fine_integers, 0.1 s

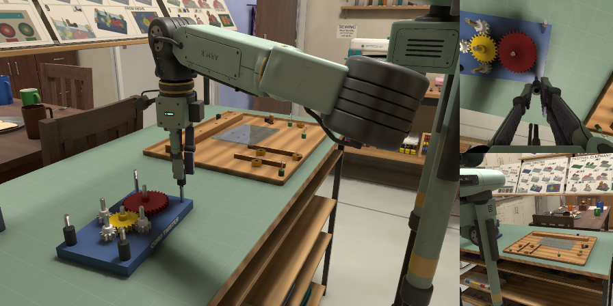R 556 262 99, 0 0 -100, 26 -97 0, 15. Base. Camera 166 795 384, 43 -83 -36, -88 -47 0
55590,26186,9937,-31148,-4084,55,1548,0,0,0

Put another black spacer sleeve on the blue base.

55590,26186,9337,-31148,-4083,36,859,-4,0,0
